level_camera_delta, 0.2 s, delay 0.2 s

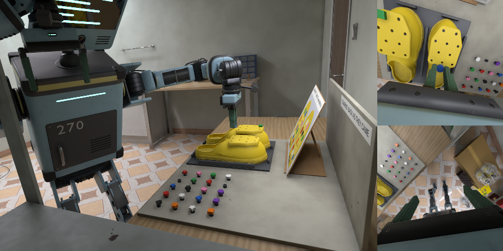R -317 32 608, 0 100 0, -78 0 -62, 110. L 149 276 927, 0 100 -1, -39 -1 -92, 18. Base. Camera 440, -3 28 96, 100 10 0

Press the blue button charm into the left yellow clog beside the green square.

R500500500 L584499554501499499482
